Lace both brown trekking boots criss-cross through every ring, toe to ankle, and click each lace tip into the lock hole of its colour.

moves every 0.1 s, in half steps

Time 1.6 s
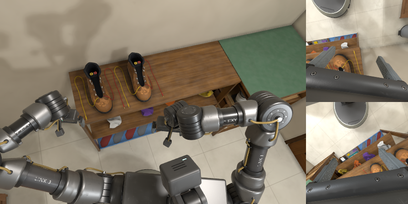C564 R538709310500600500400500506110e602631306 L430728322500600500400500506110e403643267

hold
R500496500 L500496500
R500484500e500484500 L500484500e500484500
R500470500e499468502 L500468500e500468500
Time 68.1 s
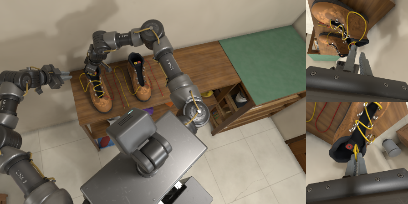C564 R437750407466594507478499403004e518664403 L417732389547569554441479578015e391680288

hold
R503502500
R503504503
R503506506
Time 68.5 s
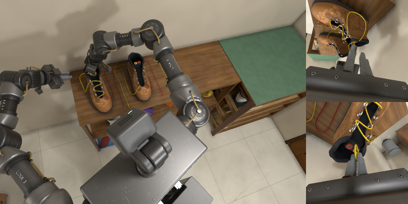C564 R437750407466594507478499403004e519664403 L417732389547569554441479578015e391680288

R500508506
R497508503
hold
R496508499
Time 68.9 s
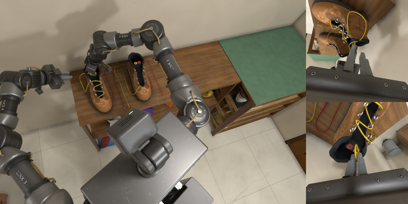C564 R437750408466594507478499403004e518664402 L417731388547569554441479578015e391680288

R496508496
hold
R497508494499500499500
R498508493
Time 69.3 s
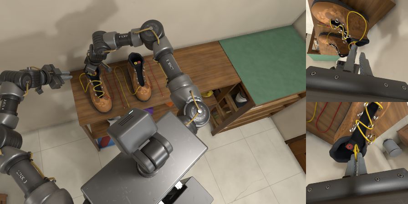C564 R437750407466594508477500403004e518664402 L417732389547569554441479578015e391680288

R500508492
R503508491
R504508493
R506508494
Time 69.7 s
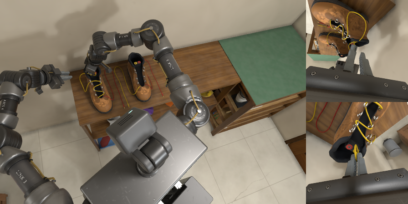C564 R437750407466594509477500403004e518664402 L417732389547569554441479578015e391680288

R507508496
R507508498
hold
R507508501
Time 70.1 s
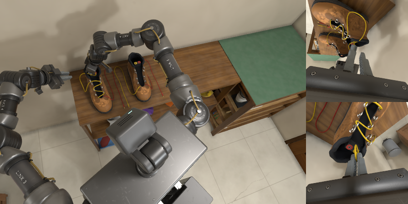C564 R437750407465594508477500403004e519664403 L417732388547569554441479578015e391680288

R506508503
R503508506
R502508504
R500508506
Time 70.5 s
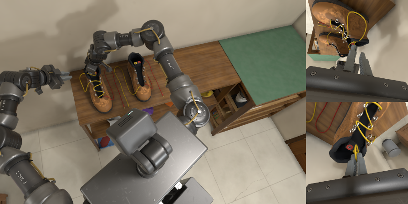C564 R437750407466594507478499403004e519664403 L417731388547569555441479578015e391680288

R500508500
R500510500
R501514499
R501518499
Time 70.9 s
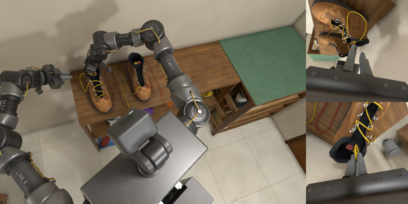C564 R437750407466594508477500403004e519664403 L417731389547569554441479578015e391680288

R501522499
R501526499
R501528499
R501532499
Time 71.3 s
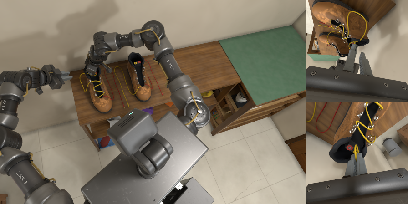C564 R437751407465593509477500403004e519665403 L417731388547569555441479578015e391680288

R499502501499500499500
hold
hold
hold
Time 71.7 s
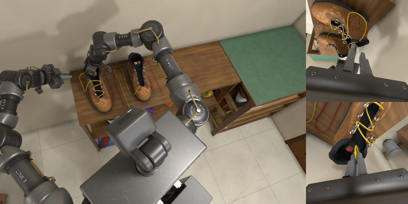C564 R437752408466594508477500403004e518665403 L417732389547569554441480578015e391680288

hold
hold
hold
R501494499499500499500
